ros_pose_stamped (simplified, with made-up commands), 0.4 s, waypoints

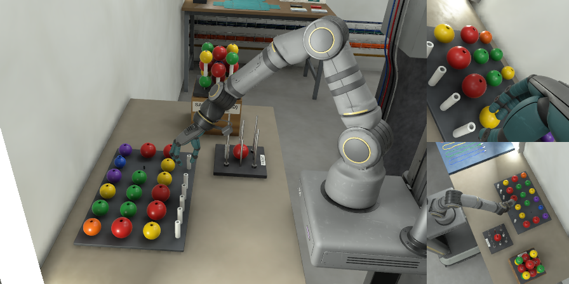R 499 -112 105, 0 0 -100, 93 36 0, 23, tips 12 22 104, 18 57 105, 3 57 105. Base. Camera 396 811 747, 3 -85 -53, -100 -6 4
pose: {position: {x: 0.4993, y: -0.1124, z: 0.1049}, orientation: {x: -0.567, y: -0.824, z: 0.000, w: 0.000}}
gripper: {position: 0.0228}
thumb: {thumb_x: 0.0124, thumb_y: 0.0217, thumb_z: 0.1041}
index: {index_x: 0.0178, index_y: 0.0569, index_z: 0.1052}
middle: {middle_x: 0.0033, middle_y: 0.0573, middle_z: 0.1053}
base: {forward: 0.0000, left: 0.0000, turn_left: 0.000}

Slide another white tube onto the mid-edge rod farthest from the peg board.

pose: {position: {x: 0.4998, y: -0.1122, z: 0.0695}, orientation: {x: -0.571, y: -0.821, z: 0.000, w: 0.000}}
gripper: {position: 0.0225}
thumb: {thumb_x: 0.0124, thumb_y: 0.0222, thumb_z: 0.1042}
index: {index_x: 0.0178, index_y: 0.0563, index_z: 0.1054}
middle: {middle_x: 0.0033, middle_y: 0.0568, middle_z: 0.1052}
base: {forward: 0.0000, left: 0.0001, turn_left: 0.000}
